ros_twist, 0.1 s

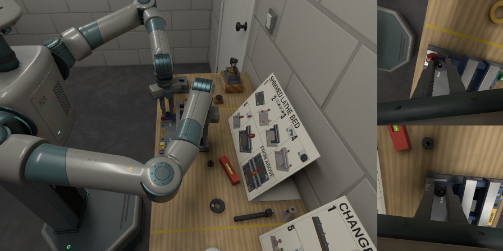R 631 -5 53, 0 0 -100, -100 6 0, 25. L 496 166 53, 0 0 -100, 92 40 0, 25. Base. Camera 545 -615 769, 4 69 -72, 100 -6 0

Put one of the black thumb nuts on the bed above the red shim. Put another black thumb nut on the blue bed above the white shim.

right_twist: {linear: {x: 0.000, y: 0.000, z: 0.000}, angular: {x: 0.00, y: 0.00, z: 0.00}}
right_gripper: {position: 0.040}
left_twist: {linear: {x: 0.010, y: 0.000, z: 0.000}, angular: {x: 0.00, y: 0.00, z: 0.00}}
left_gripper: {position: 0.040}
cmd_vel: {linear: {x: 0.000, y: 0.000}, angular: {z: 0.00}}
